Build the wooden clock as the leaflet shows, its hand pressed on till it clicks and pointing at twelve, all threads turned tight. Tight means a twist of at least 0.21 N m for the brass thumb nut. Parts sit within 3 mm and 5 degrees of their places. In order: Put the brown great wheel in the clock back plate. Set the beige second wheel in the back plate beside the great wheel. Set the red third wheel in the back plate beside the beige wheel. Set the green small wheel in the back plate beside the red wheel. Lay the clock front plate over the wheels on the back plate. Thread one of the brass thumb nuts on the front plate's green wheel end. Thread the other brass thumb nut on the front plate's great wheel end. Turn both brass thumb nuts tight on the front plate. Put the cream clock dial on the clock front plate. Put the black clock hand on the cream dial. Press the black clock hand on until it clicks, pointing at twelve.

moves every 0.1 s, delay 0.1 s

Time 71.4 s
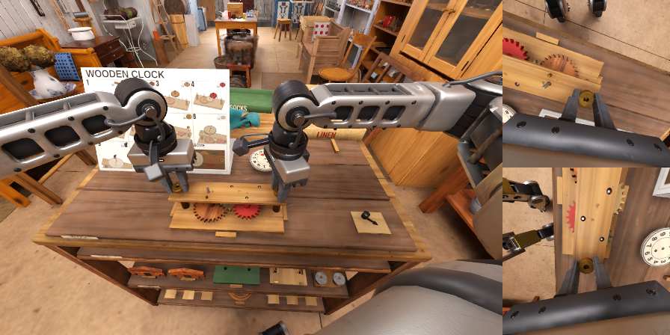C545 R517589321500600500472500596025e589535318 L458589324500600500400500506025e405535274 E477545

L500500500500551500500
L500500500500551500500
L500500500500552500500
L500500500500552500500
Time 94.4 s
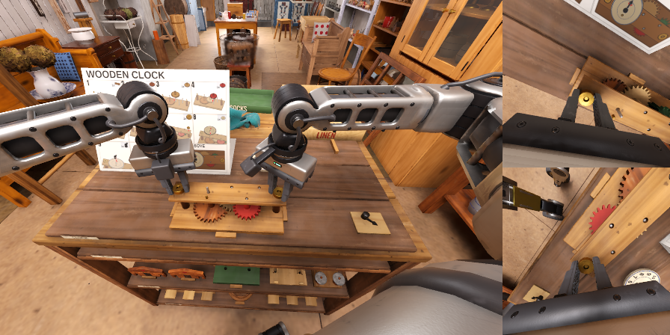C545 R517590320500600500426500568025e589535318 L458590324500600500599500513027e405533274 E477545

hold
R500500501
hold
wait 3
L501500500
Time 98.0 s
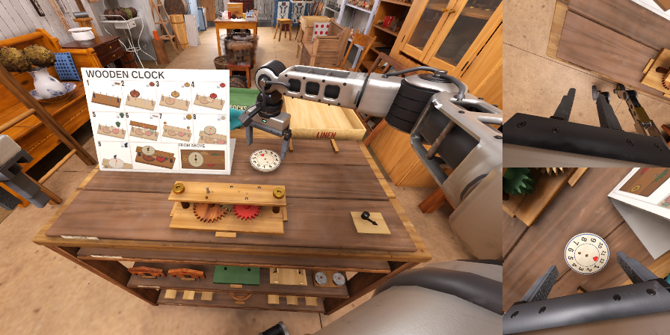C545 R512595367500600500417500556109e571536326 L402571301500600500600500508040e376525234 E477545

R500526502
R500523501500499500500
R500516500
R500508499
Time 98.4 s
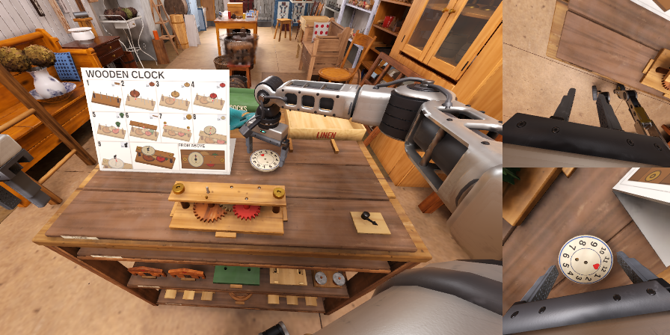C545 R512605368500600500416500555109e570541326 L402571301500600500600500508040e376525235 E477545

R500503500
R500501500
hold
R500500500500500500460
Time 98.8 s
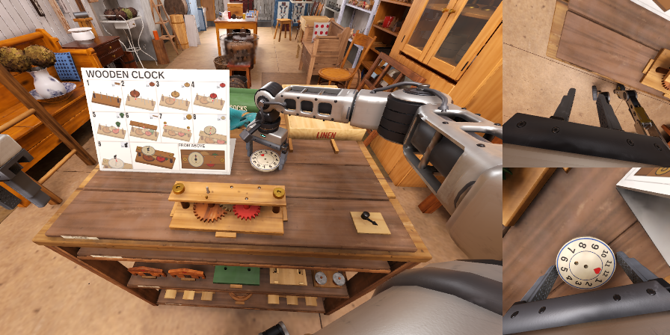C545 R512608368500600500416500554109e570542326 L402571301500600500600500508040e376525235 E477545

R500500500500500500460
R500500500500500500460
R500500500500500500490
R499498499500500500490
R497488496500501500490
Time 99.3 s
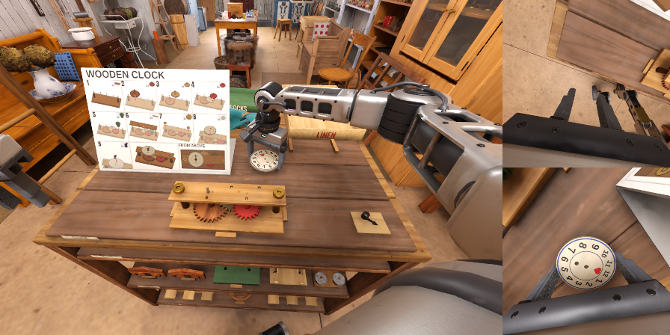C545 R512608368500600500416500554098e570542326 L402571301500600500600500508040e376525235 E477545

R493477491500503500500
R484472481500506500500
R476472471500509500500
R472475466500509500500
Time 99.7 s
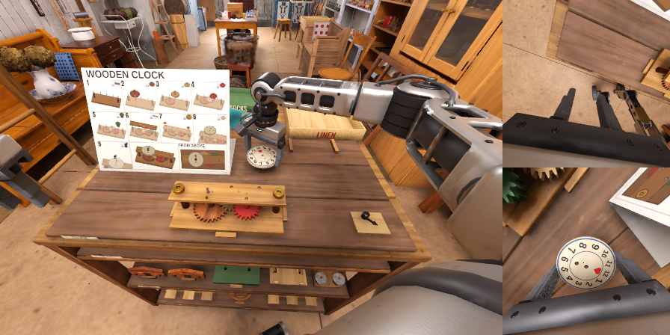C545 R509599363500600500419500559098e570539326 L402571301500600500600500508040e376525235 E477545

R471477465499509500500
R471478465499510500500
R471480464499510500500e482491504
R470482463500510500500e479490504
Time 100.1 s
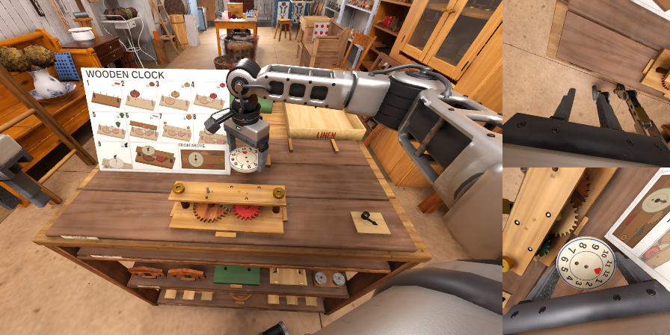C545 R496589348500600500428500570098e565535327 L402571301500600500600500508040e376525235 E477545

R469484463500510500500
R469487462499509500500
R471491464499509500500
R478501472500508500500
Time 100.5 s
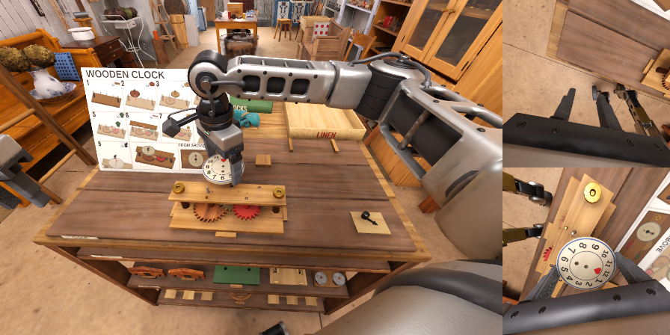C545 R482581332500600500439500580098e554532329 L402571301500600500600500508040e377525235 E477545

R485508482500505500500
R493507491
R498502498500501500500
hold
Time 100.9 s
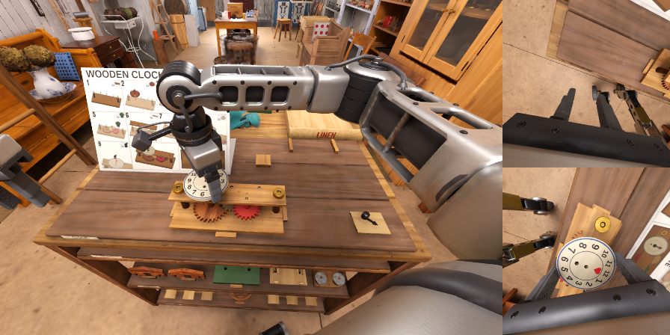C545 R475583323500600500446500584098e547533329 L402571301500600500600500508040e377525235 E477545

hold
R500502501
R500504501500501500500
R500505501500502500500
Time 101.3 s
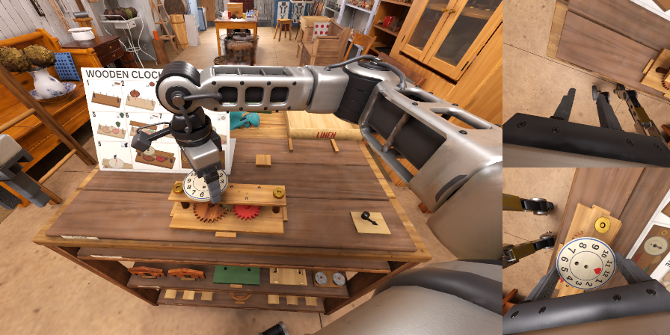C545 R475583323500600500447500585098e546533329 L402571301500600500600500508040e376525235 E477545

R500505500500502500500
R500506500
R500506500500501500500
R500505500
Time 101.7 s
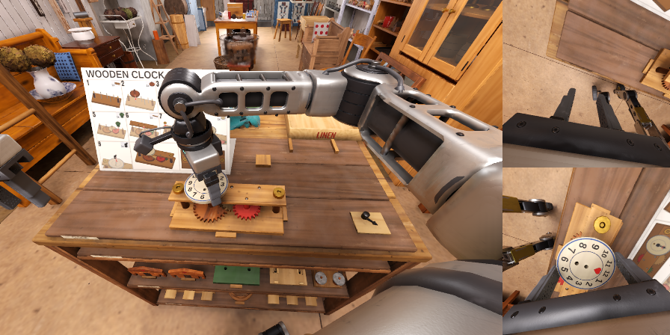C545 R475586323500600500449500586098e547534329 L402571301500600500600500508040e376525235 E477545

R500505500
R500506500
R500506500
R500505500
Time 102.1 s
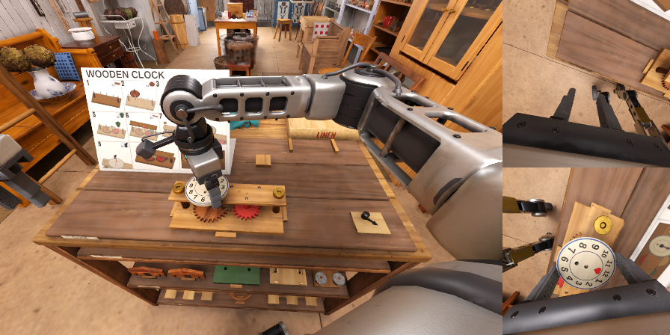C545 R475588323500600500449500586098e547536329 L402571301500600500600500508040e376525235 E477545

R500505500
R500506500
R500504500
hold
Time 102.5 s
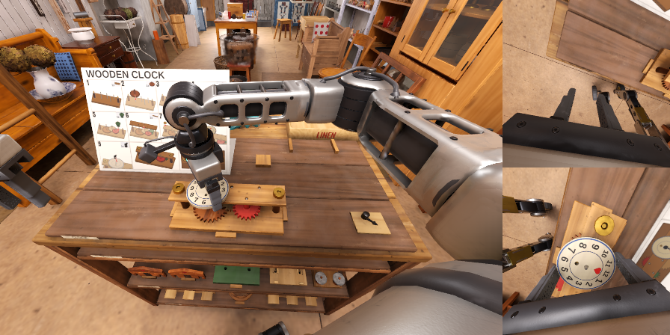C545 R475591323500600500449500586098e547537329 L402571301500600500600500508040e376525235 E477545

hold
R500500500500500500512
hold
hold
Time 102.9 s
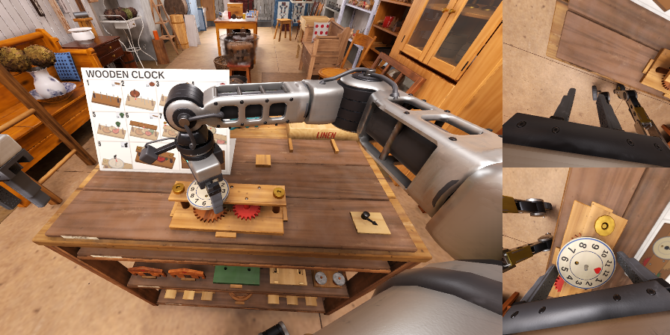C545 R475591323500600500449500586110e547537329 L402571301500600500600500508040e376525235 E477545

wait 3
R501498500500499500500
R507488499500496500500
R516480499500491500500
R532482498500482500500
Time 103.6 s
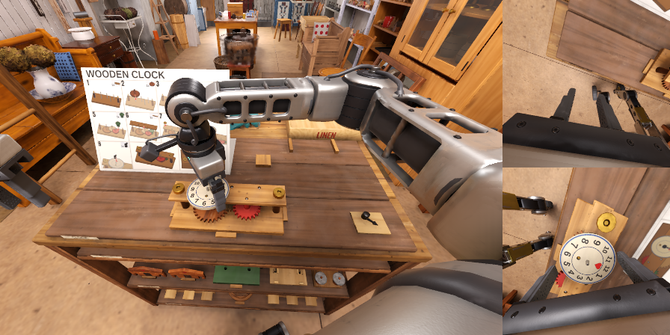C545 R477588323500600500445500584110e548536329 L402571301500600500600500508040e377525235 E477545

R546488497500476500496
R552492497500473500500
R553495496500473500489
R553497496499473500500
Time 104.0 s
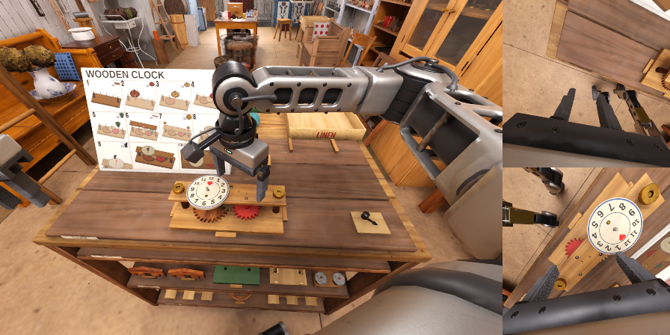C545 R497583321500600501419499558095e566533327 L402571301500600500600500508040e376525235 E477545

R553498496499473499489
R553499496500473499500
R553500496500472500488
R552501496500472500500
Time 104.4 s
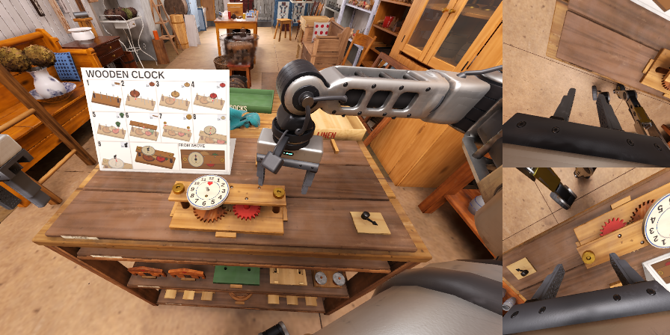C545 R521582319500600500402500521073e590532318 L402571301500600500600500508040e377525235 E477545

R552502496500473499489
R553503497500473499500
R553505497499472499489
R552508496499472500500
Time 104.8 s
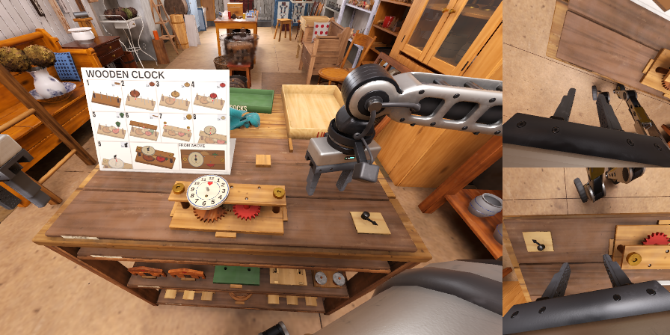C545 R544583318500600500402500479050e611531298 L402571301500600500600500508040e376525235 E477545

R552511496500473500490
R550515497501473499500e520494448
R545520497500473499500
R531522498500478500500
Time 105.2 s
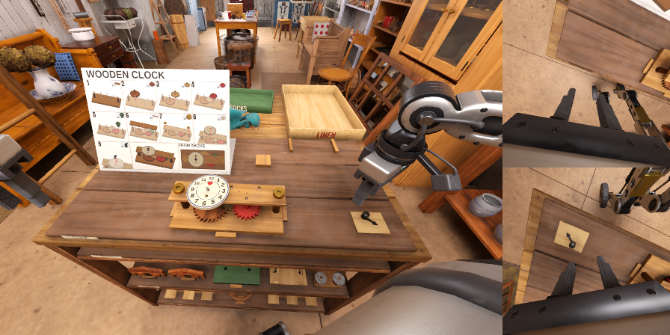C545 R566589316500600500419500441040e622527274 L402571301500600500600500508040e376525235 E477545

R518521499500485500500
R507512500500492499500
hold
hold
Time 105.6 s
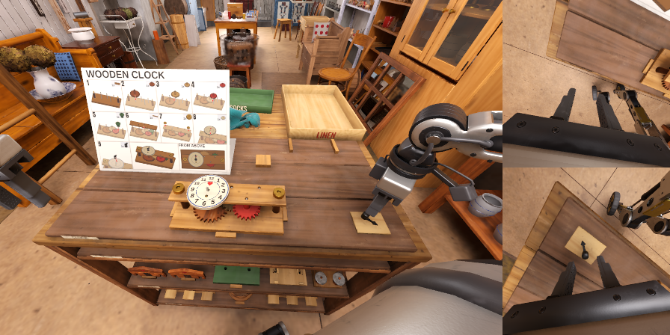C545 R573596315500600500432500427040e624526266 L402571301500600500600500508040e376525235 E477545

R500502500
R500511501500501500500
R500521503500502500500
R500524502500502500500 L500500500
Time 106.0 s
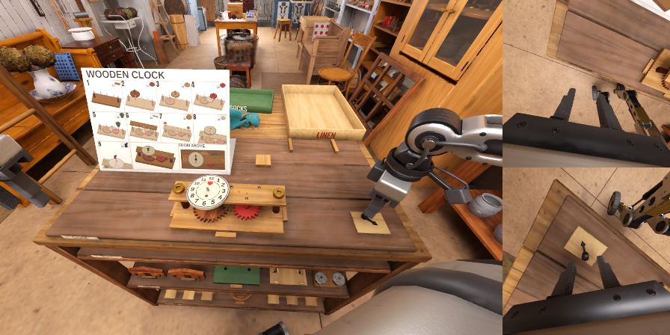C545 R573599316501600500431500428040e624526267 L402571301500600500600500508040e376525235 E477545

R500522500
R500515500
R500509500
hold
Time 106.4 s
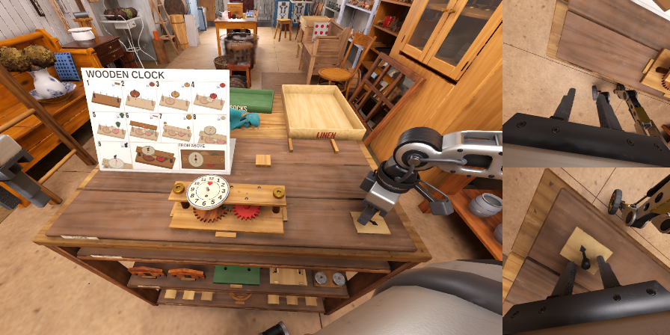C545 R573607316500600500430500428040e623526271 L402571301500600500600500508040e376525235 E477545

R500501500500501500460
hold
hold
hold
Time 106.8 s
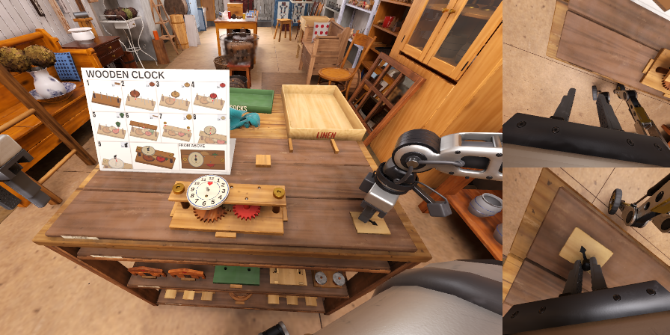C545 R573608316500600500430500429015e623526271 L402571301500600500600500508040e376525235 E477545

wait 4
R500497500500499500500
R497485500500494500500
R491473501500487500500
R477467502500478500500
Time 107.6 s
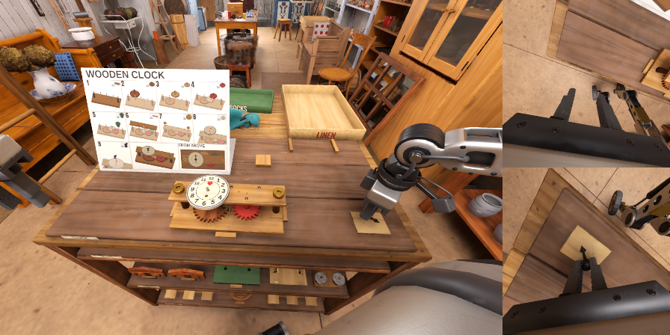C545 R572603316500600500434500424015e623526271 L402571301500600500600500508040e376525235 E477545

R463468502500471500500
R454473503500468500500
R450478503499467500500
R449482503499467500500
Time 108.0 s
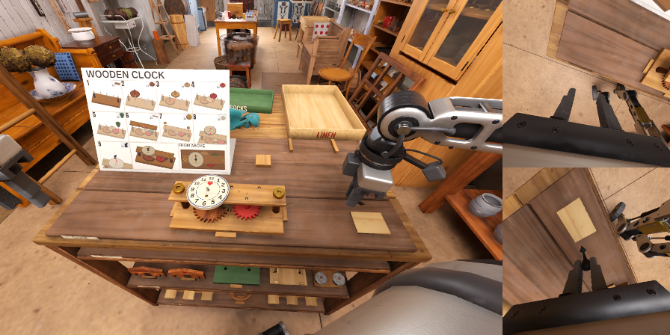C545 R556590317501600500473500404015e620528281 L402571301500600500600500508040e376525235 E477545

R449484504500467501500
R448486504500467501500e462502550
R447487503500468500500e456499548
R447489503500468500500e452498543
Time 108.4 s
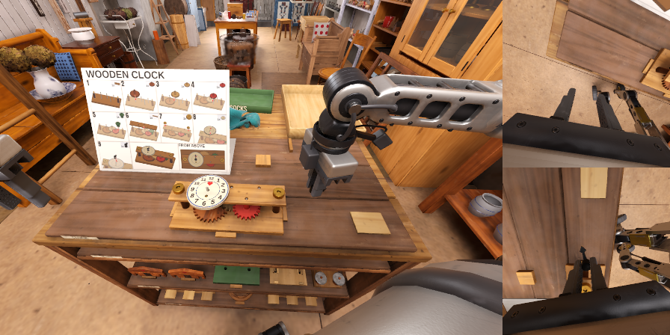C545 R533583319501600500524500403015e606531304 L402571301500600500600500508040e376525235 E477545

R446491503500467501500
R446491504500467501500
R446492503500467501500
R446495503500467500500
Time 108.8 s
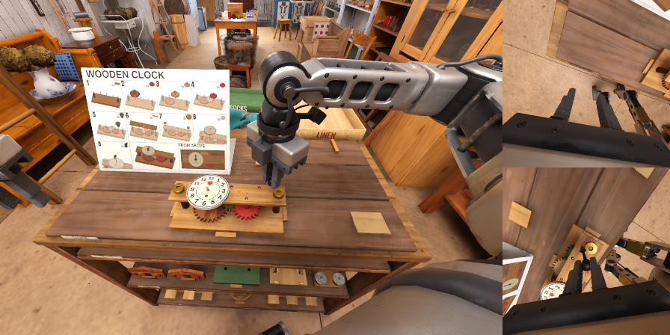C545 R512579321500600500564500423015e583531321 L402571301500600500600500508040e376525235 E477545

R446497504500467500500
R446499503500467501500
R448502503500468501500
R460508503501474501500
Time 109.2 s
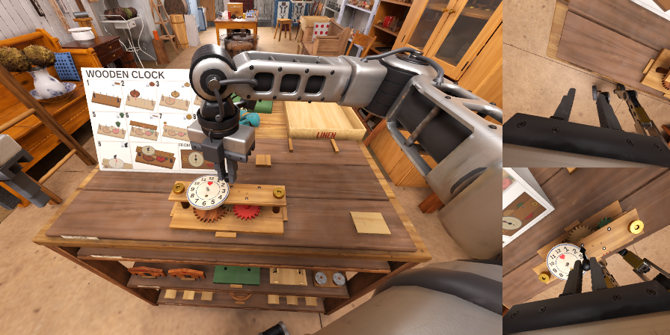C545 R485578322501600499595499470015e559530329 L402571301500600500600500508040e377525235 E477545

R474512502501481501500
R487509501500490501500
hold
hold
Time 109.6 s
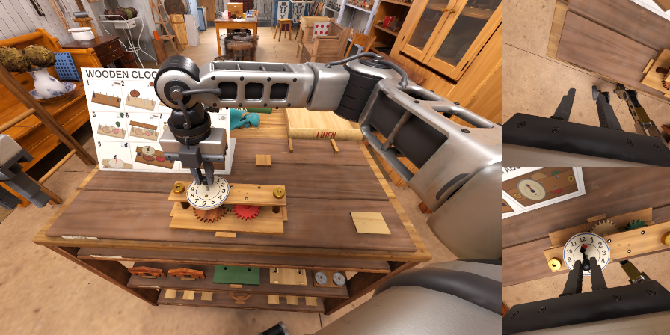C545 R475581323500600500600500493015e546532329 L402571301500600500600500508040e376525235 E477545

R501500500500500500500
hold
R500503500
R500505500
R500506500
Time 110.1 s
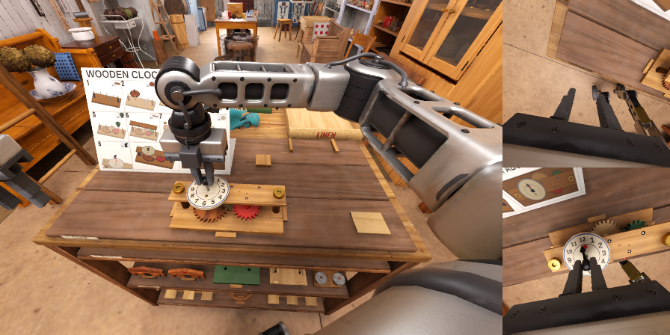C545 R475582323500600500600500493015e547532329 L402571301500600500600500508040e376525235 E477545

R500506500
R500506500
R501505500
R501505500
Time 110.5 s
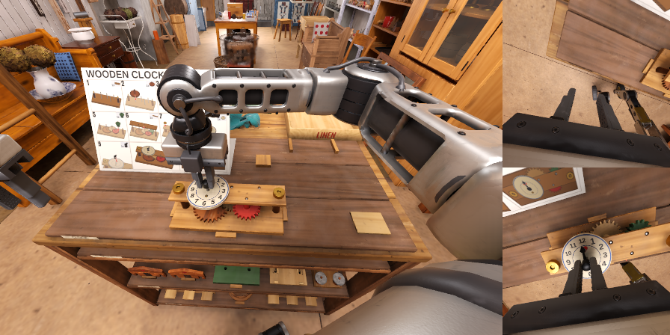C545 R475585323500600500600500493015e547534329 L402571301500600500600500508040e376525235 E477545

R500505500
R500506500
hold
hold
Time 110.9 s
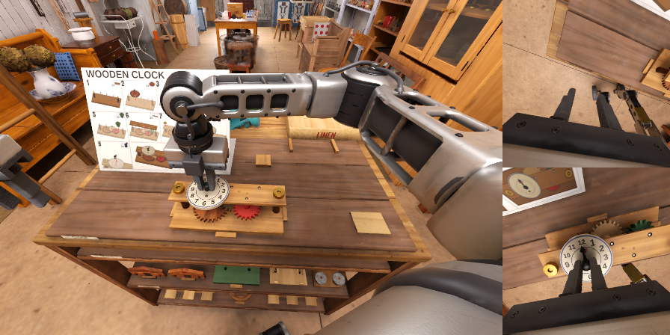C545 R475587323500600500600500493015e547535329 L402571301500600500600500508040e376525235 E477545

hold
R500500500500508500500
R500500500500516500500e499498500
R500500500500518500500
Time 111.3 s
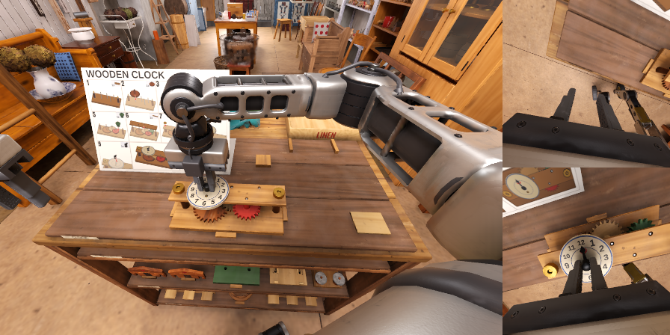C545 R475587323500600500599500488015e547535329 L402571301500600500600500508040e376525235 E477545

R500500500500518500500
R500501500500518500500
R500500500500516500500
R500500500500510500500
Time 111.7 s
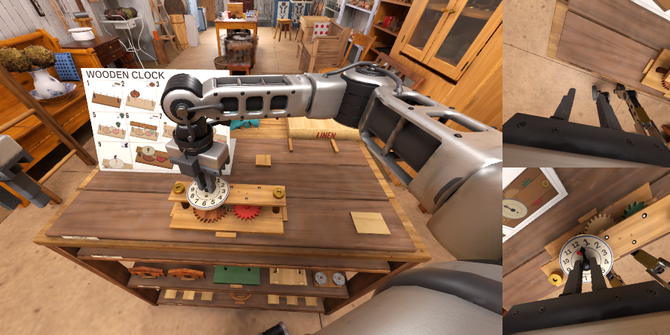C545 R475588323500600500592500461015e547535329 L402571301500600500600500508040e376525235 E477545

R500500500500504500510
hold
hold
hold
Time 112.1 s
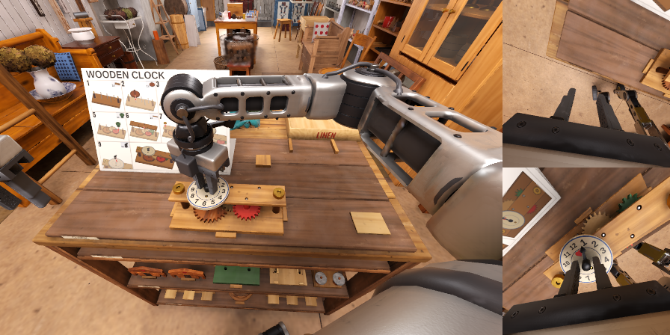C545 R475587323500600500588500453025e547535329 L402571301500600500600500508040e376525235 E477545

R500499500
R500495500
R500490500
R500488499
R500490500
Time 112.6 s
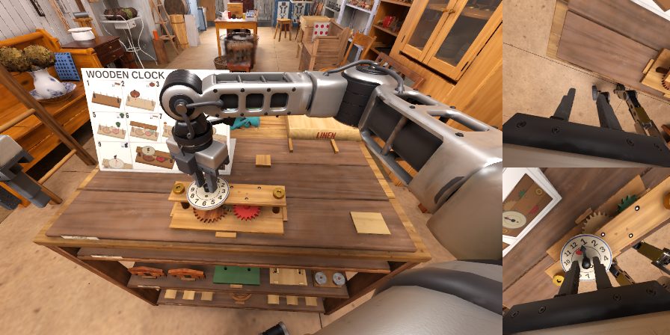C545 R475585323500600500588500453025e547534329 L402571301500600500600500508040e376525235 E477545

R500495500
hold
R500500500
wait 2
R500505500
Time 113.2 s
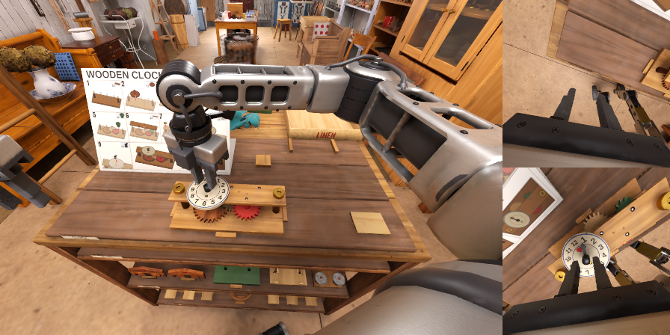C545 R475583323500600500588500453025e547533329 L402571301500600500600500508040e376525235 E477545

R500510500
R500512500
R500510500
R500506500
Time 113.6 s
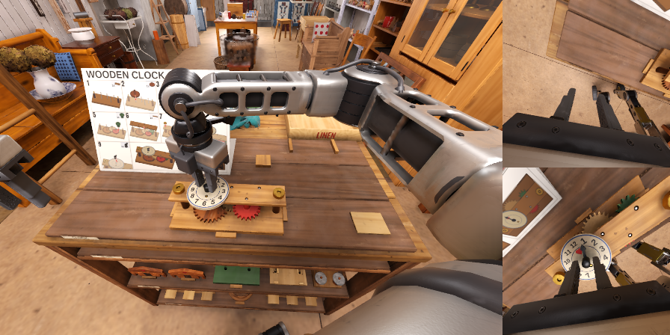C545 R475586323500600500588500453025e547535329 L402571301500600500600500508040e376525235 E477545

hold
hold
R500500500500500500475
hold
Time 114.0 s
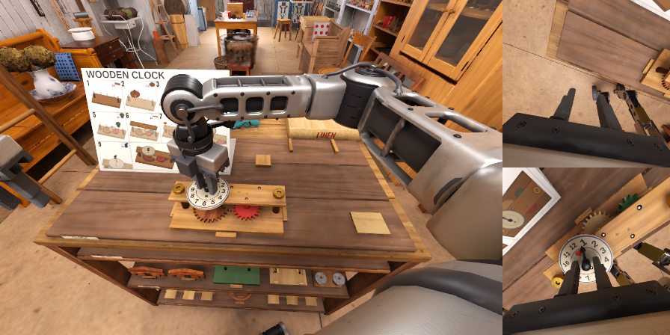C545 R475588323500600500588500453025e547535329 L402571301500600500600500508040e376525235 E477545

hold
hold
hold
R500500500500506500500
R500500500500512500500
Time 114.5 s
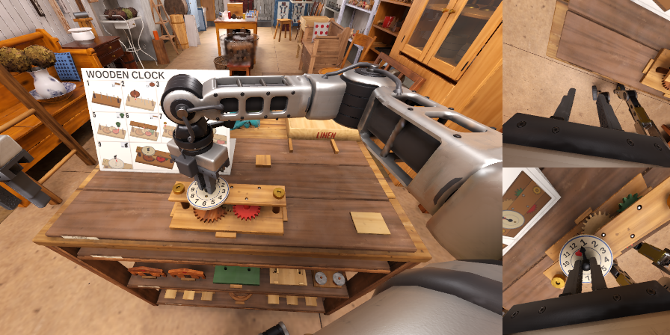C545 R475588323500600500588500453015e547535329 L402571301500600500600500508040e376525235 E477545

R500500500500514500500
R500500500500515500500
R500500500500515500500
R500500500500514500500
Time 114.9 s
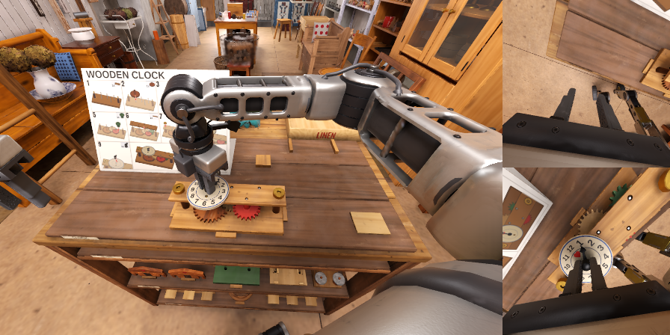C545 R475588323500600500577500436015e547536329 L402571301500600500600500508040e376525235 E477545

R500500500500514500500
R500500500500513500500
R500500500500508500500
R500500500500502500510
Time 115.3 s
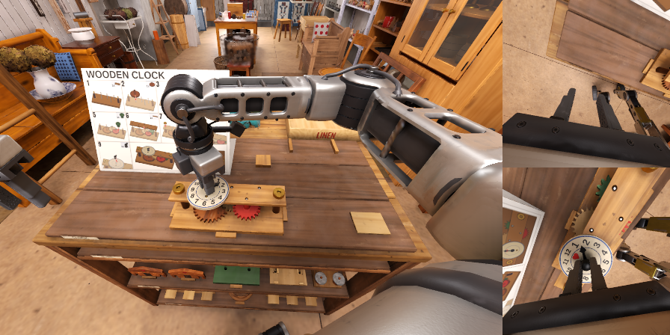C545 R475588323500600500563500422015e547536329 L402571301500600500600500508040e376525235 E477545

hold
hold
hold
R500499500
R500494500
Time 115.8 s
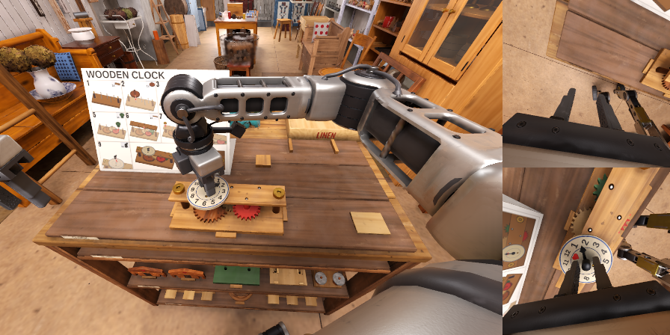C545 R475588323500600500560500420025e547536329 L402571301500600500600500508040e376525235 E477545

R500489500
R500489500
R500491500
R500494500
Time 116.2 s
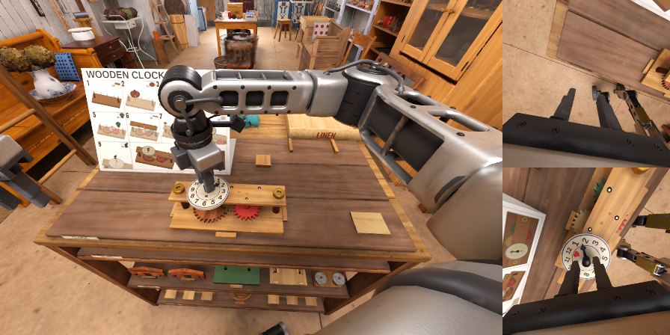C545 R475584323500600500560500420025e547534329 L402571301500600500600500508040e376525235 E477545

hold
hold
hold
R500505500
